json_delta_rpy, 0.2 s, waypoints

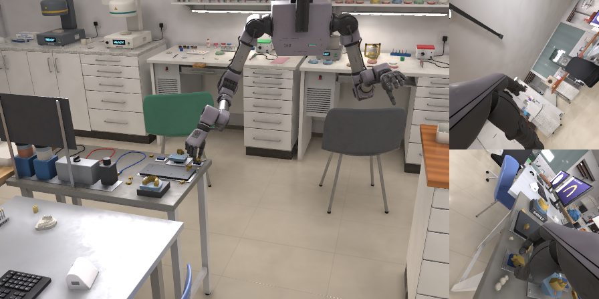R 424 -503 26, -6 -13 -99, 88 -48 1, 14, tips 15 26 125, 22 67 126, 5 43 74, -11 40 66, -27 38 59. L 559 337 376, 80 19 -57, -60 25 -76, 96, tips 15 12 123, 26 -105 124, 5 -106 125, -16 -106 122, -40 -102 103. Base. Camera 2420 -220 958, -91 -7 -40, -6 100 -3

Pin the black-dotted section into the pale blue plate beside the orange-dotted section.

{"right": {"position": {"x": 0.3, "y": 1.7, "z": 0.0}, "rotation": {"roll": -9.2, "pitch": 3.8, "yaw": 0.2}, "thumb": {"thumb_x": 0.1, "thumb_y": -0.5, "thumb_z": 0.0}, "index": {"index_x": -0.6, "index_y": 0.1, "index_z": 0.0}, "middle": {"middle_x": 0.0, "middle_y": 0.0, "middle_z": -0.2}, "ring": {"ring_x": 0.0, "ring_y": 0.0, "ring_z": 0.1}, "little": {"little_x": -0.2, "little_y": -0.3, "little_z": -0.1}}, "left": {"position": {"x": 0.3, "y": 0.7, "z": -0.1}, "middle": {"middle_x": 0.0, "middle_y": 0.1, "middle_z": 0.0}}, "base": {"forward": 0.6, "left": 0.0, "turn_left": 0.0}}
